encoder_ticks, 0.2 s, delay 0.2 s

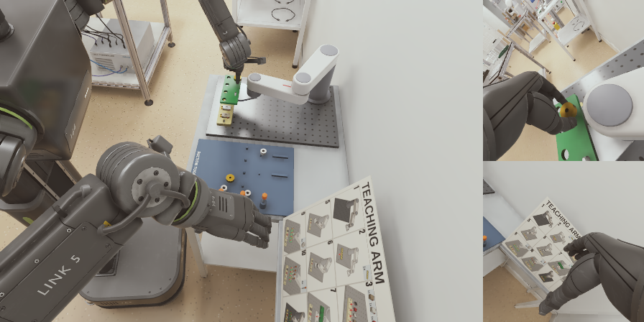R joints 146 79 -128 129 80 -73 50, 443 -300 355, 1 0 -100, 100 0 1, 81, tips 13 -10 103, 18 89 104, 3 90 105, -11 90 102, -24 88 86. L joints 112 38 -144 103 79 -79 154, 485 326 128, 1 0 -100, 2 -100 0, 12, tips 12 -22 105, 13 -55 106, 6 -37 55, -8 -35 49, -18 -34 45. Torso joints 767. Base. Camera 439 -487 807, 5 57 -82, 100 -5 2
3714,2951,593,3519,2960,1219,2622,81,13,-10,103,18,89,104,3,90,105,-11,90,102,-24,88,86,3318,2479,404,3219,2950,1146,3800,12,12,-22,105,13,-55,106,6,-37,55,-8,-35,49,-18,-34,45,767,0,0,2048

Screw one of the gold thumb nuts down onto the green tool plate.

3714,2951,593,3519,2960,1219,2622,81,13,-10,103,18,89,104,3,90,105,-11,90,102,-24,88,86,3306,2476,404,3215,2943,1152,3807,0,13,-28,104,13,-50,104,6,-37,56,-8,-35,49,-18,-34,45,767,0,0,2048
